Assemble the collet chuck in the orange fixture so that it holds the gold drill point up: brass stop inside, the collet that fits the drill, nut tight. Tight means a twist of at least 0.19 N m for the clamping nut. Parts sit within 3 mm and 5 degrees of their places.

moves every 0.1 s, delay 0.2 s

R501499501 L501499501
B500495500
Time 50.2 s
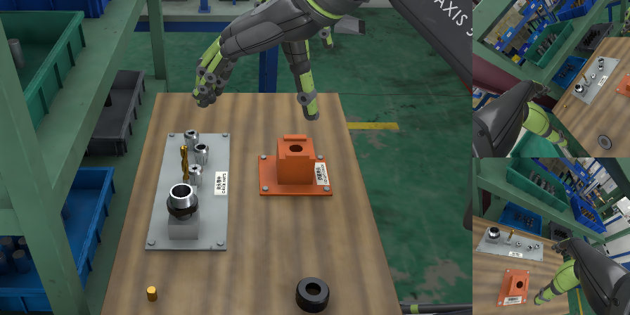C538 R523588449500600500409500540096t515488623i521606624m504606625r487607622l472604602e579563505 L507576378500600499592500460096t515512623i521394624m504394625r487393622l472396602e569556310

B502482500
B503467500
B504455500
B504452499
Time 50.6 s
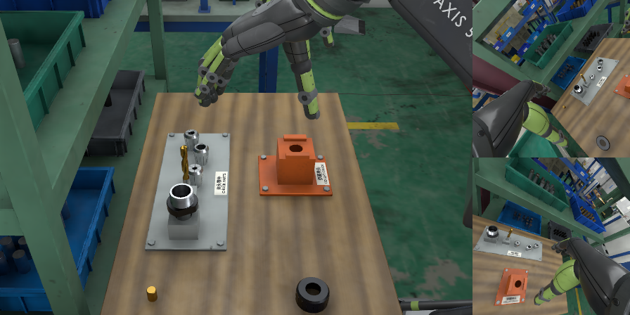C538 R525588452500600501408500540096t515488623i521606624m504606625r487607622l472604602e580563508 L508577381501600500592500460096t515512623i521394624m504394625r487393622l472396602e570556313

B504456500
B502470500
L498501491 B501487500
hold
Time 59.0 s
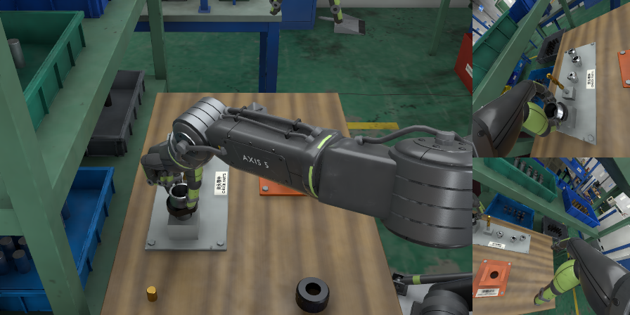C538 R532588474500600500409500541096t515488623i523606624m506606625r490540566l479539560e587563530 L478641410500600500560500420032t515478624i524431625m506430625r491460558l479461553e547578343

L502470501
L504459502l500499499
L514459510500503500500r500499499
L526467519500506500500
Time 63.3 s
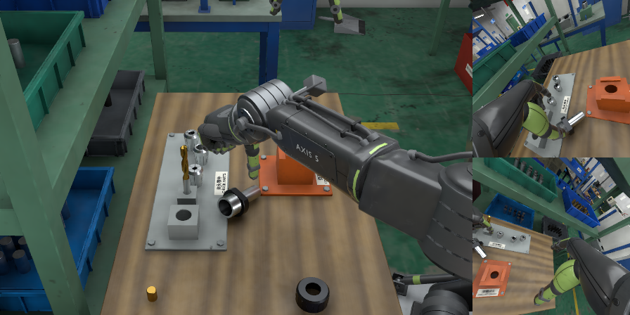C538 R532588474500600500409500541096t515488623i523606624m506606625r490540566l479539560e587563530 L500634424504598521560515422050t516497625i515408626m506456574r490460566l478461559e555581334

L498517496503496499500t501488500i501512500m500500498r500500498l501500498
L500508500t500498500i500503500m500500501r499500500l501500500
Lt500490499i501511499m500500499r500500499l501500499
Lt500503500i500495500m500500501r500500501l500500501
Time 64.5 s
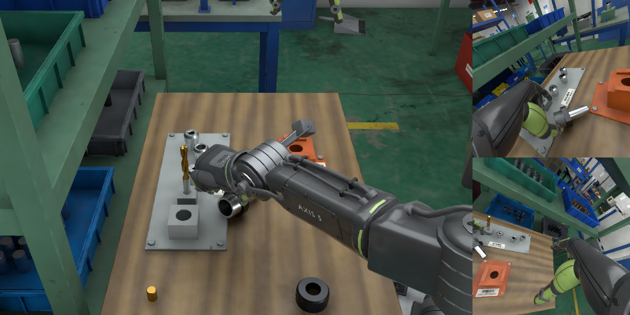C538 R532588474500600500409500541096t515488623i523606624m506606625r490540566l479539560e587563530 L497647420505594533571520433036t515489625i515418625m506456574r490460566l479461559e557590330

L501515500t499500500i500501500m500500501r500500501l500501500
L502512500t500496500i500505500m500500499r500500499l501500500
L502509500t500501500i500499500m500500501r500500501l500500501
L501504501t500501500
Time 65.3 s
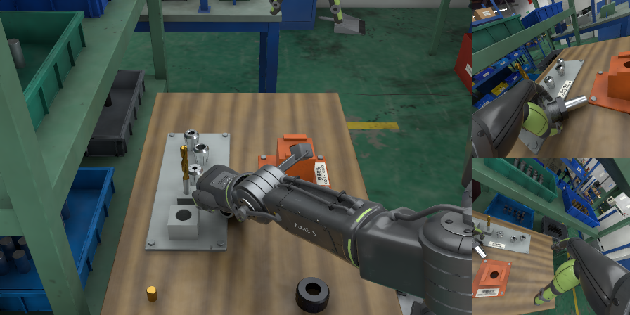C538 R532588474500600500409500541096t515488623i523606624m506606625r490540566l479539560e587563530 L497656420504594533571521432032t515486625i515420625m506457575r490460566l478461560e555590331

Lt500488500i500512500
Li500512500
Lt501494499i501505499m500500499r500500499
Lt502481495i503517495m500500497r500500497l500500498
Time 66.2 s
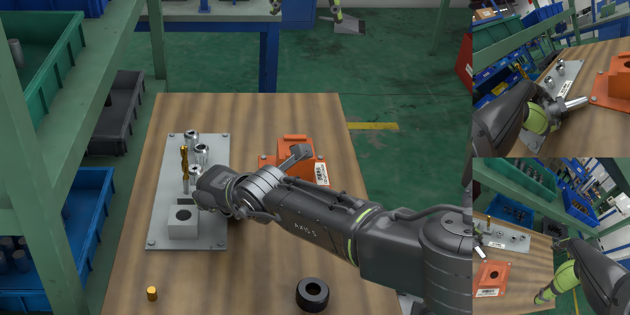C538 R532588474500600500409500541096t515488623i523606624m506606625r490540566l479539560e587563530 L497657420504594533571521433018t514477624i521430626m506456571r490460563l479461557e555590331

Lt508466488i504533487m500500497r500500497l500500498
hold
Lt507465487m500500497r500499497l500499498
hold
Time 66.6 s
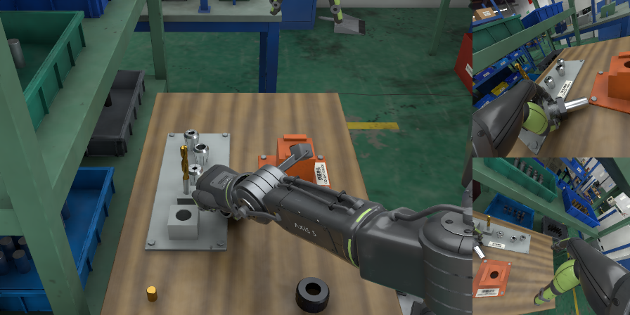C538 R532588474500600500409500541096t515488623i523606624m506606625r490540566l479539560e587563530 L497656420504594533571521432019t514477624i515431625m506456567r490460560l479460554e555590331

Lm500500497l500499498
hold
L501498501499500500500m500499498r500499499l500499499
L500496500497503502500
L499494500495506504500
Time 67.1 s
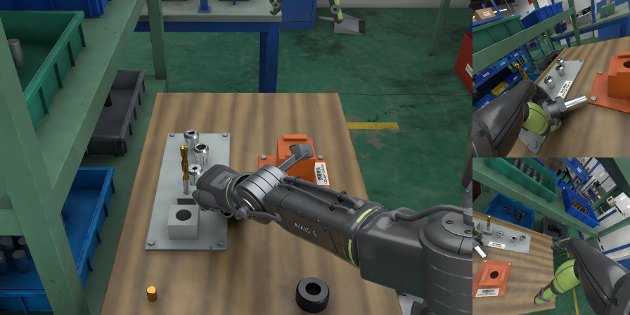C538 R532588474500600500409500541096t515488623i523606624m506606625r490540566l479539560e587563530 L497656420504594533571521432019t515478625i514431625m506456563r490459557l478459551e555590331

L499492500495508506500t503465487r499499499
L500491500494509506500
L501490499494509507500
L501490500494510507500
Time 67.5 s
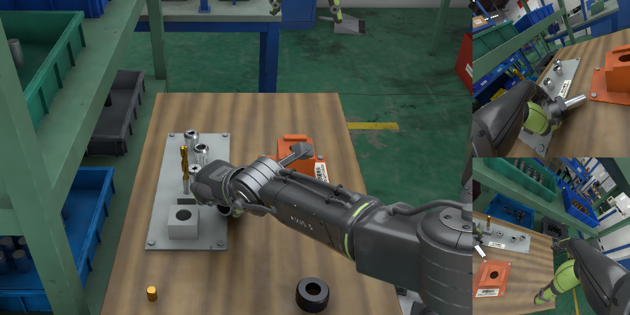C538 R531588474500600500409500541096t515488623i523606624m506606625r490540566l479539560e587563530 L496655419501596526563520425019t517477625i514430625m506455562r490458556l478458551e555590332

L502491500494510508500
L502491500494511508500
L503491499494511508500t501465488i506533487r500499500
L503492499494511509500
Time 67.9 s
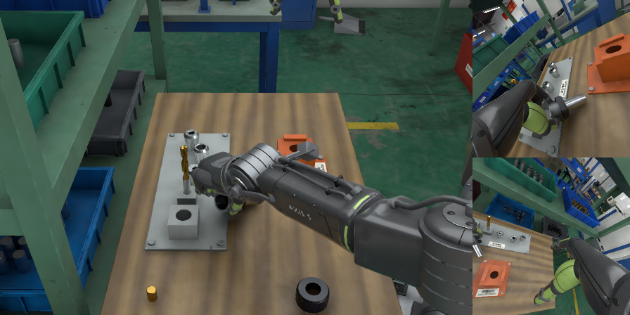C538 R532588474500600500409500541096t515488623i523606624m506606625r490540566l479539560e587563530 L496652418493598518548519414019t517477625i514430625m506455562r490458556l478458551e554589332

L504492499494512510500
L505492499495512510500
L506492498496512510500
L507493497496512511500t501465487
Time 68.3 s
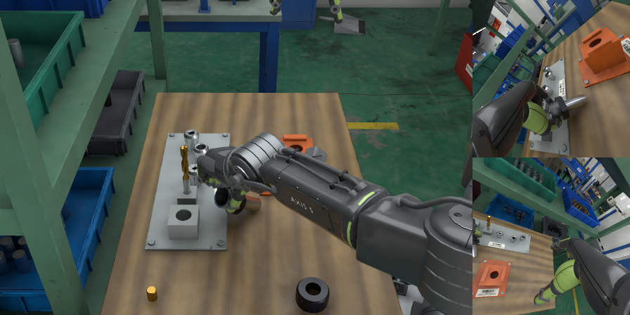C538 R532588474500600500409500541096t515488623i523606624m506606625r490540566l479539560e587563530 L496649417482598511530516406019t516477625i515430625m506455562r490457556l478458551e555589332

L508493497496512512500
L508493497496512511500
L509494496497513511500
L509495495498513512500
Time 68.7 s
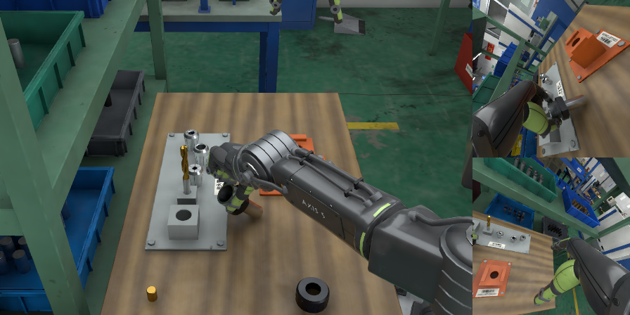C538 R532588474500600500409500541096t515488623i523606624m506606625r490540566l479539560e587563530 L498647416467594510510514401019t516477625i515430625m506455562r490457556l478458551e558592329

L510495493498512512500
L510495493498512512500
L510495493499512511500
L510496492500512511500t500465487
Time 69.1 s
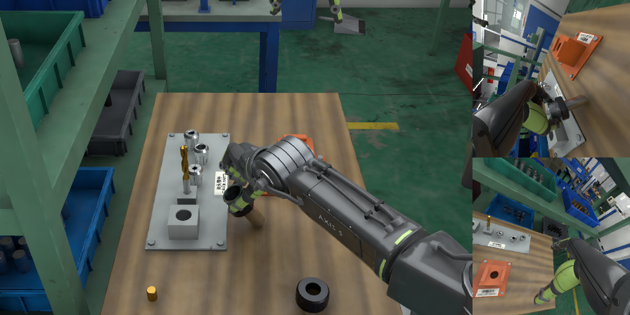C538 R532588474500600500409500540096t515488623i523606624m506606625r490540566l479539560e587563530 L501645414453587515489511401019t516477625i515430625m506455562r490457556l478458551e563599325

L510497491501512511500
L510497490501512512500
L510498489501512511500
L509498488501512511500e518524498
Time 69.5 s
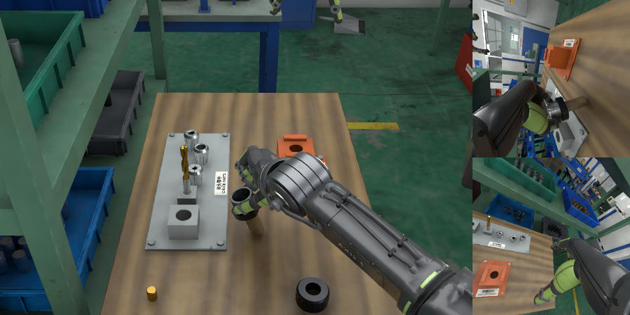C538 R532588474500600500409500541096t515488623i523606624m506606625r490540566l479539560e587563530 L504644410443578525469508405019t514477625i515430625m506455562r490457556l478458551e570611321

L509498489502511510500
L509498489502510510500
L508498488503510509500
L507498488503510509500
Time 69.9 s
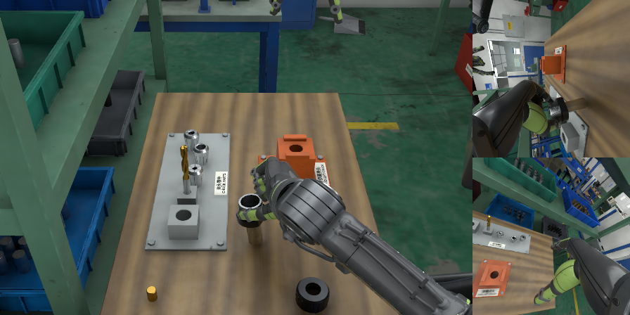C538 R532588474500600500409500540096t515488623i523606624m506606625r490540566l479539560e587563530 L508643405436567538452504412019t513477624i515430625m506455562r490457556l478458551e579622320

L507498488503510509500
L506499489503509508500
L505500489503508507500t504466487i505534486
L505499490503508506500
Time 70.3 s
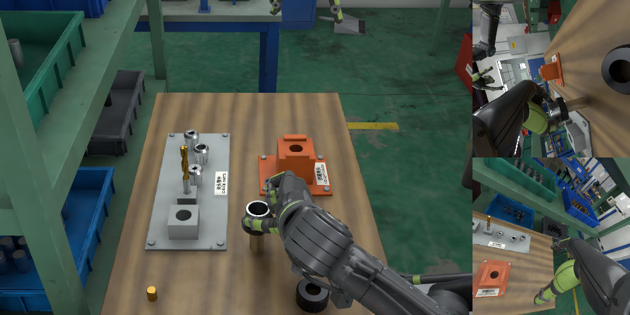C538 R532588474500600500409500541096t515488623i523606624m506606625r490540566l479539560e587563530 L510643400434556551439501420019t513477624i515430625m506455562r490457556l478458551e585633322

L504499494
L502498499500501501500
hold
L501498501
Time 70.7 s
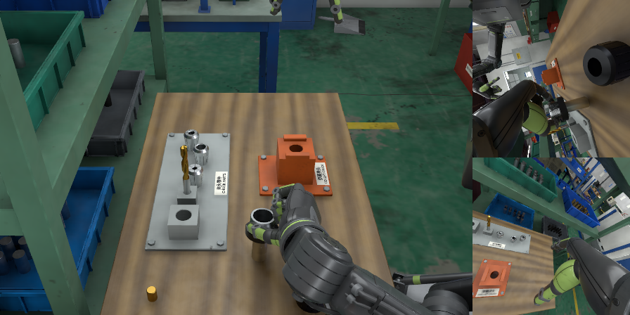C538 R532588474500600500409500541096t515488623i523606624m506606625r490540566l479539560e587563530 L512643397435549558433499426019t514477624i518430626m506455562r490457556l478458551e588638324

hold
hold
L501498500t505466488
L501499500
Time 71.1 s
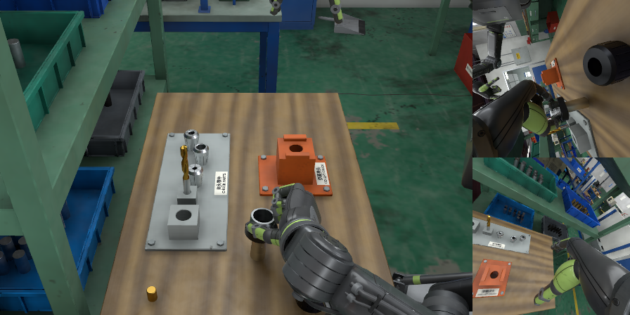C538 R532588474500600500409500541096t515488623i523606624m506606625r490540566l479539560e587563530 L512643397435550558433499426019t514477624i518430626m506455562r490457556l478458551e588638323

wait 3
L501500500
hold
L501498500
L501498501
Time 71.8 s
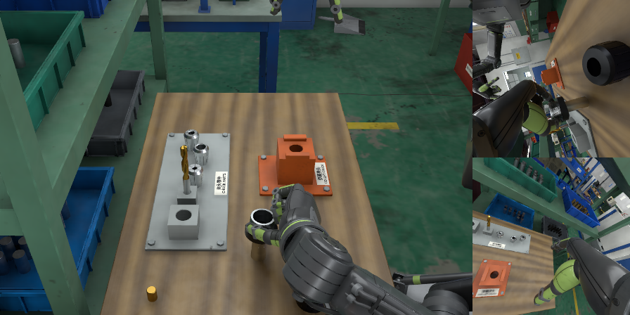C538 R532588474500600500409500541096t515488623i523606624m506606625r490540566l479539560e587563530 L511643397435549558433499426019t515477624i518430626m506455562r490457556l478458551e588638324

hold
Lt505466487
hold
hold
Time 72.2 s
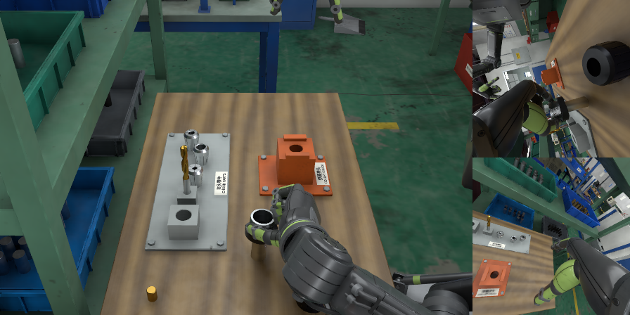C538 R532588474500600500409500541096t515488623i523606624m506606625r490540566l479539560e587563530 L511643397435550558433499426019t515477624i517430626m506455562r490457556l478458551e588638324

hold
L498498500501500498500
L496499499502500495500t504473492i501526491
L498499499502500496500t501491498i500509498
L500499500t500501500i501499500
Lt500503500i502497500
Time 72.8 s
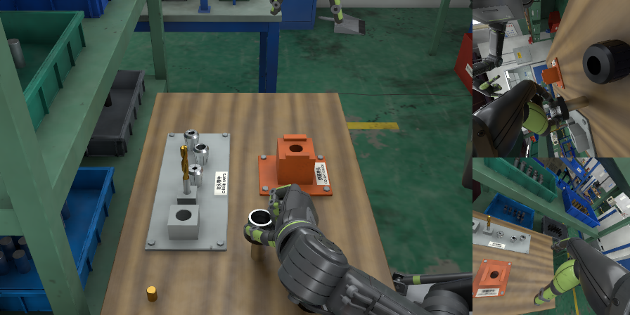C538 R532588474500600500409500541096t515488623i523606624m506606625r490540566l479539560e587563530 L510643397437551559433502426019t516477624i517430625m506455562r490457556l478458551e587637323

Lt500505500i502496500
Lt500515500i500485500m500501505r500502503l501502502
Lt500512500i499486500m500501506r500503504l500501503
Lt500507500i498492500m500499507r500500505l501502506
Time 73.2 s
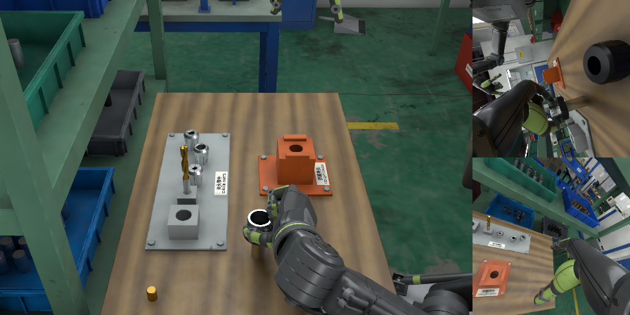C538 R532588474500600500409500541096t515488623i523606624m506606625r490540566l479539560e587563530 L510643397438551559433504426024t515481624i518427626m506455562r490457556l478458551e587637324

Li498500500m500500506r500500503l500501504
Lt500499500m500500505r500500502
Lm500501504r500500502l500500502
Lr500500502
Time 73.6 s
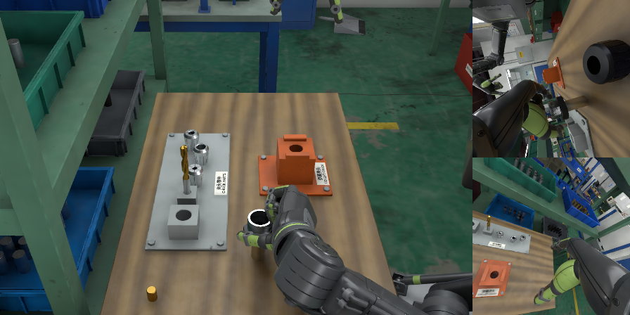C538 R532588474500600500409500541096t515488623i523606624m506606625r490540566l479539560e587563530 L510644397438551559433504426041t515492624i516415626m506456570r490459561l479460556e587637324

L501498501r500500502
L502493500r500500502l501500501
L504486498l501500501
L506478497500498498500r500500502
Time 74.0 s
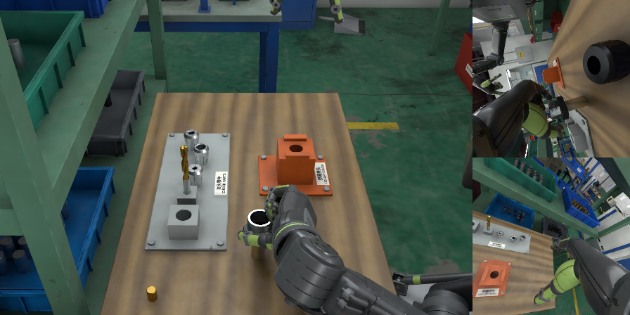C538 R532588474500600500409500541096t515488623i523606624m506606625r490540566l479539560e587563530 L510643397438551559433504426039t515491624i515416626m506457574r490459564l478460558e587637324

L506474497500495495500r500501501
L504479499500491492500r500501501
L502488501500487490500e504493496
L501494502500486488500e505494496
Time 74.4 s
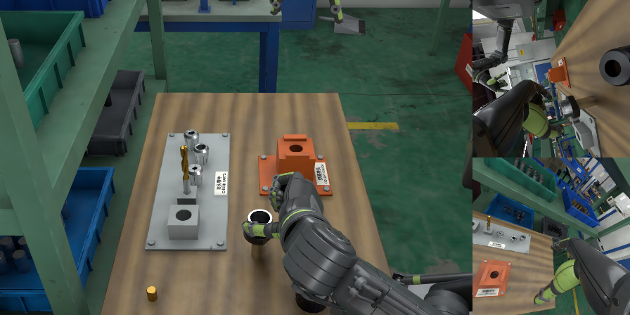C538 R532588474500600500409500540096t515488623i523606624m506606625r490540566l479539560e587563530 L512635395437553557436506424039t515491624i515416626m506457574r490459566l479461559e587636323

L500497503501486488500e504493497
L499497504501485489500
L500498504500486489500
L500498503500486488500
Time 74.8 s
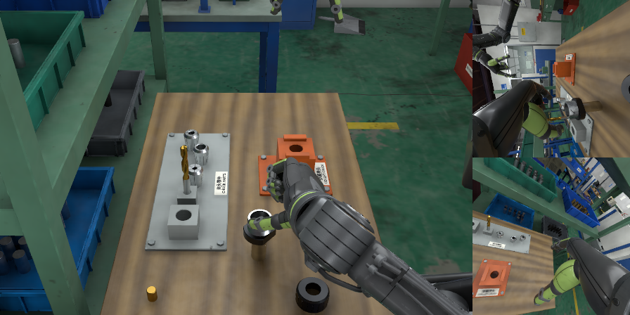C538 R532587474500600500409500541096t515488623i523606624m506606625r490540566l479539560e587563530 L512633395437564544455516412039t515491624i515416626m506457574r490460566l479461559e588633321

L499498503500486488500
L499497503500486489500
L499498504500486489500
L499498503500486488500
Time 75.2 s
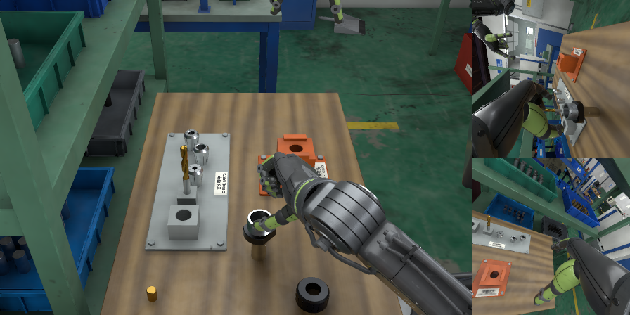C538 R532588474500600500409500541096t515488623i523606624m506606625r490540566l479539560e587563530 L512633396441575531478522405039t515491624i515416626m506457574r490460566l479461559e588629320

L499498503500486488500
L498498503500485489500
L498498503500485488500
L499498503500486488500
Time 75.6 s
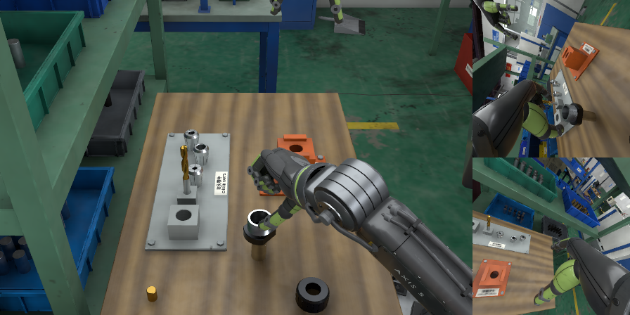C538 R532588474500600500409500541096t515488623i523606624m506606625r490540566l479539560e587563530 L511633396450585519503523403039t515491624i515416626m506457574r490460566l479461559e585624319

L499498503500486489500
L498498503500486489500
L498498503500486488500t500501500i500499500
L498498503500486488500
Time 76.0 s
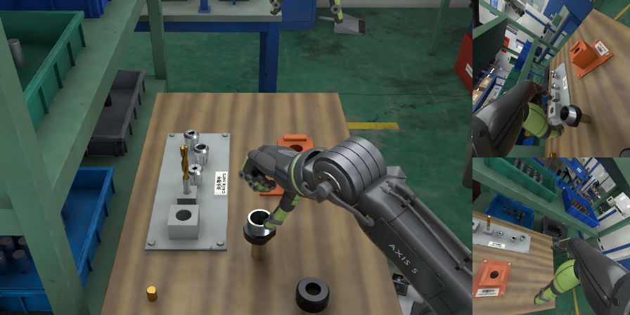C538 R532588474500600500409500541096t515488623i523606624m506606625r490540566l479539560e587563530 L511633397463592509528521406039t515491624i515416626m506457574r490460566l479461559e581618319

L498498503500485488500
L498498502500485489500
L499499502500486489500
L498499502500486488500
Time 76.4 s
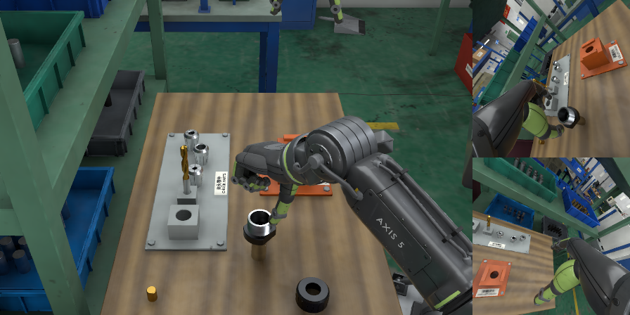C538 R532588474500600500409500541096t515488623i523606624m506606625r490540566l479539560e587563530 L510632397479598503551513415040t515491624i515415626m506457574r490460566l479461559e575612320

L498500502500487489500
L499505502500490492500
L500508501500495496500
L501506501
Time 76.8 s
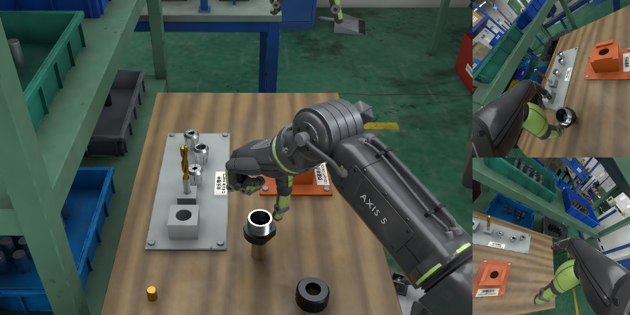C538 R532588474500600500409500541096t515488623i523606624m506606625r490540566l479539560e587563530 L509633398496600500569503428040t515491624i515415626m506457574r490460566l479461559e570606321

hold
L502499501500500500500
hold
L501498500
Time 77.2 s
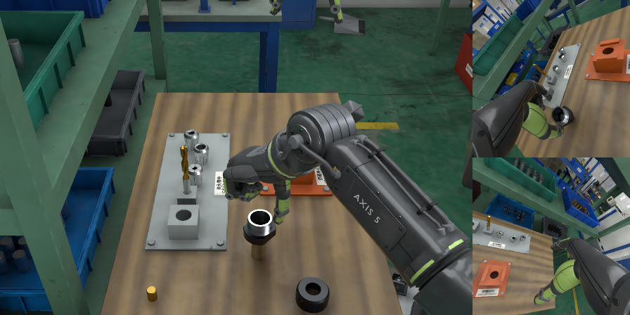C538 R532588474500600500409500541096t515488623i523606624m506606625r490540566l479539560e587563530 L509636398500600500572500431040t515491624i515415626m506457574r490460566l479461559e569606322

Lt500502500i501497500m500500504
Lt500509501i503490501m499498521
Lt500516500i506484500m498477542
Lt500517498i506484498m500445544
Lt500512498i505490498m501447528
Lm502464509
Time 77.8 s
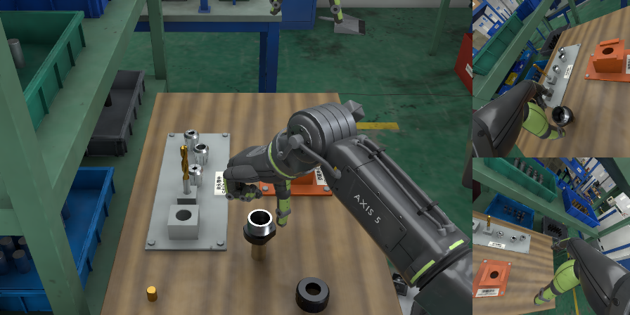C538 R532588474500600500409500541096t515488623i523606624m506606625r490540566l479539560e587563530 L509635398500600500572500431056t515501625i518404627m505454598r490460566l479461559e569606322

Lm501483500
hold
L501499501t500495501i501506500m500505499
L501502500t500483502i500512501m500511500
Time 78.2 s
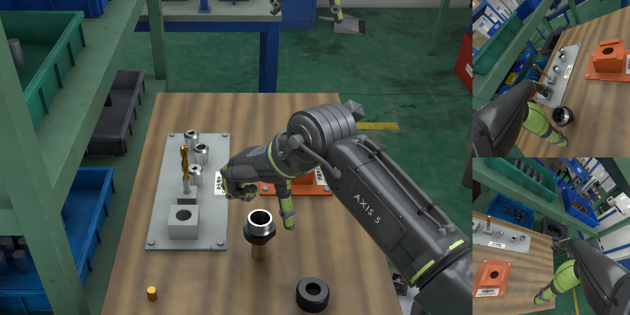C538 R532588474500600500409500541096t515488623i523606624m506606625r490540566l479539560e587563530 L509635398500600500572500431096t515512623i523396625m506399626r490460566l479461559e569606322

L501507499t500484501i500512500m500512500
L502512498t500488500i500511500m500512500
L502515498t500491500i500511500m500512500
L501514499500499500500t500495500i500503500m500503500
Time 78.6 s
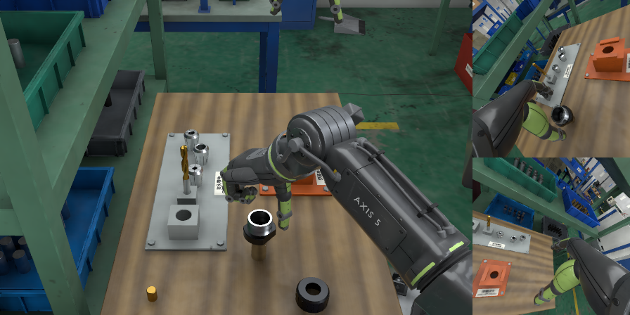C538 R532588474500600500409500541096t515488623i523606624m506606625r490540566l479539560e587563530 L509637398500600500572500431077t515498625i523407626m506406626r490460566l479461559e570606321

L501510500t500484499i500507500m500506499r500500498l500500499
Lt500497500i500502500m500502500r500500499l500501500
L501500501t501488499i500508500m500509499r500500498l500500499
Lt500505500i501500500m500501500r500500501l500500501
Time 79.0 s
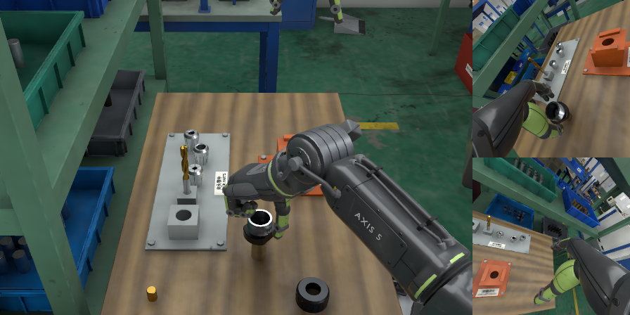C538 R532588474500600500409500541096t515488623i523606624m506606625r490540566l479539560e587563530 L510643397500600500573500431058t515488625i523415626m506415625r490460566l479461559e572608321

Lt500490500i500511500m500510500
Lt499491501i500512500m500511501
Lt500489500i500513500m500512500
Lt500504500i500506500m500511500
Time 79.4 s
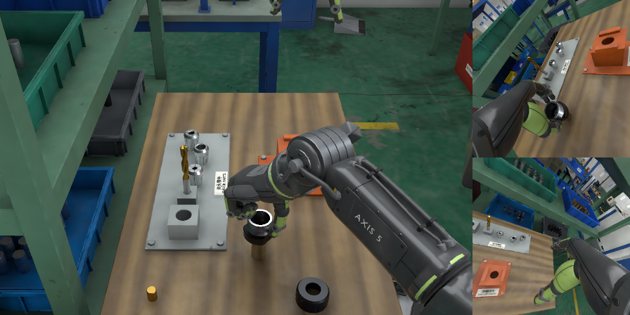C538 R532588474500600500409500541096t515488623i523606624m506606625r490540566l479539560e587563530 L510643397500600500573500431046t515483624i524421626m506421625r490460565l478461559e572608321

Lt501488496i499505498m500503498r500500499l500500499
Lt502474492i498509497m500506496r500500497l501500497
Lt503463488i498512496m500509495
Lt503468489i498515496m500512495r500500497l501499497
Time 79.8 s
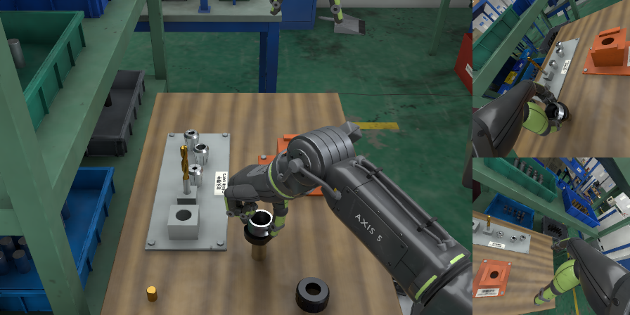C538 R532588474500600500409500541096t515488623i523606624m506606625r490540566l479539560e587563530 L509643397500600500573500431034t515481625i524432626m506432626r490460566l478461559e572608321

Li498517495m499515495r500500497l501500498
Ll500500498
Lr500500497l500500498
hold
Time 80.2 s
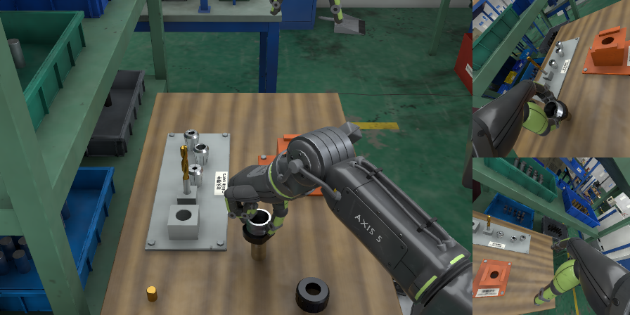C538 R532588474500600500409500541096t515488623i523606624m506606625r490540566l479539560e587563530 L510644397500600500573500431031t515476624i524430625m506429625r490460562l479460556e572608321

Lr500499497l500499498
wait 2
Lr500499498l500499498
hold
L501498501
Lm501514495r499498499
hold
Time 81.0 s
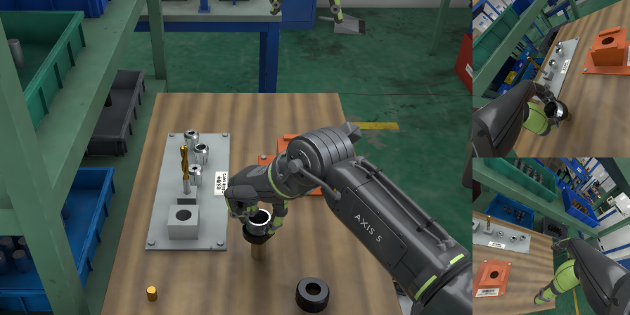C538 R532588474500600500409500541096t515488623i523606624m506606625r490540566l479539560e587563530 L510644397500600500573500431030t515476624i524430625m505430625r490459556l478459551e572608321

hold
L501491501
L501482501
L501467501
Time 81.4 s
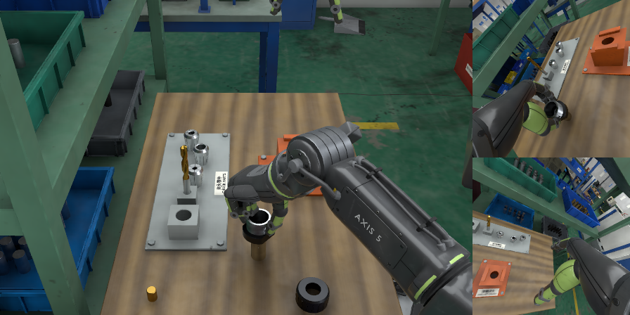C538 R532588474500600500409500541096t515488623i523606624m506606625r490540566l479539560e587563530 L510643397500600500573500431031t515476624i525430625m506430625r490457556l478458551e572608321

L502455502500501500500
L506452512500505500500
L511457523500511500500
L514472534499515500500
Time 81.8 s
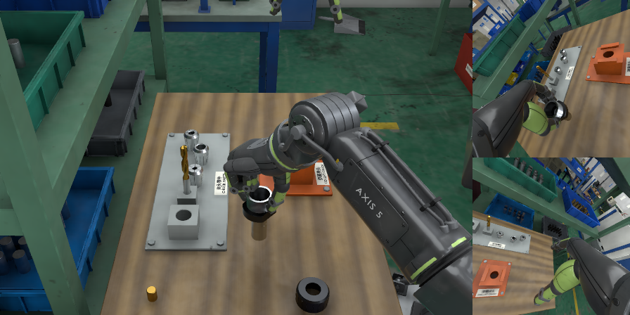C538 R532588474500600500409500541096t515488623i523606624m506606625r490540566l479539560e587563530 L510629398500600501572500430031t515476624i525430625m506430625r490457556l478458551e569605322

L516487540500517501500
L517494542500519500500
L517495542500520500500e480479517
L517495542501519500500
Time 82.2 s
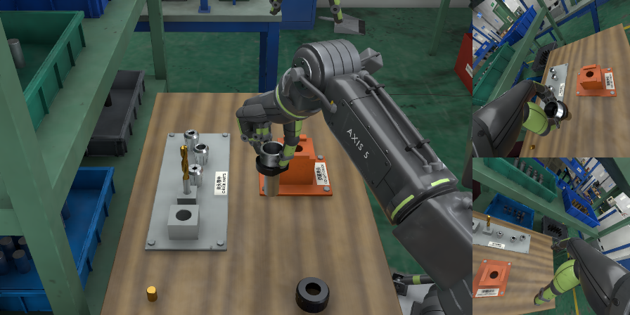C538 R532588474500600500409500541096t515488623i523606624m506606625r490540566l479539560e587563530 L515620413499600500554500416031t515476624i525430625m506430625r490457556l478458551e561593327

L517496542501519500500
L517495542501519500500
L518495542501519500500t504470490i497518495
L517495541501519500500
